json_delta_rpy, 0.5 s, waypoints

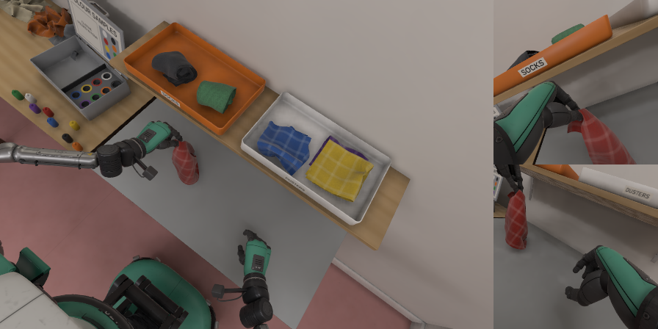R 458 -138 142, 26 42 -87, 89 25 38, 18, tips 15 24 124, 15 70 126, 6 43 74, -10 40 66, -21 39 59. L 562 203 232, 44 -18 -88, -90 -14 -42, 0, tips 15 -44 125, 16 -58 127, 6 -46 63, -10 -43 56, -22 -42 51. Base. Camera 322 -132 978, 38 15 -91, 58 -81 11

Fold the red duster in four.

{"right": {"position": {"x": 0.1, "y": 0.0, "z": 0.4}, "thumb": {"thumb_x": -0.1, "thumb_y": -0.1, "thumb_z": 0.0}, "index": {"index_x": -0.1, "index_y": -0.4, "index_z": 0.0}, "middle": {"middle_x": -0.1, "middle_y": 0.1, "middle_z": -0.5}, "ring": {"ring_x": 0.0, "ring_y": 0.0, "ring_z": -0.5}, "little": {"little_x": 0.8, "little_y": -0.2, "little_z": 0.1}}, "left": {"position": {"x": -47.4, "y": -67.4, "z": 65.9}, "rotation": {"roll": -2.7, "pitch": 5.9, "yaw": -8.5}, "grip": 0.01, "thumb": {"thumb_x": 4.1, "thumb_y": -33.5, "thumb_z": -15.6}, "index": {"index_x": 7.2, "index_y": 33.7, "index_z": -16.3}, "middle": {"middle_x": 0.0, "middle_y": 0.1, "middle_z": -0.5}, "ring": {"ring_x": -0.1, "ring_y": -0.3, "ring_z": -0.2}, "little": {"little_x": 0.4, "little_y": 0.0, "little_z": 0.0}}, "base": {"forward": 0.0, "left": -0.1, "turn_left": 0.0}}
